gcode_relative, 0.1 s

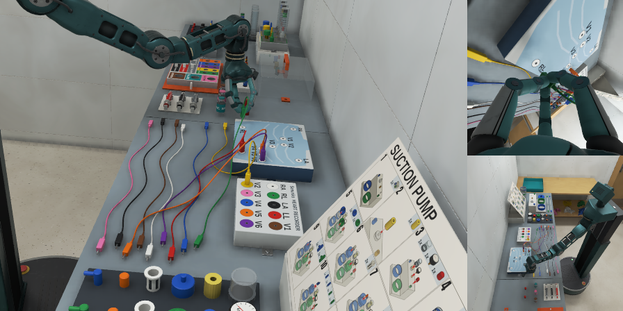R 628 71 99, 8 -64 -77, 7 -76 64, 1, tips 0 -1 148, 10 6 151, -12 7 151. Base. Camera 242 -1289 705, 23 85 -48, 97 -22 9

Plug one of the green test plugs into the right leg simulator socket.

G91 G1 X0.9 Y-0.6 Z-0.6 A0.0 B0.0 C0.0 S8.9
M100 (middle) 1.0 0.0 0.0
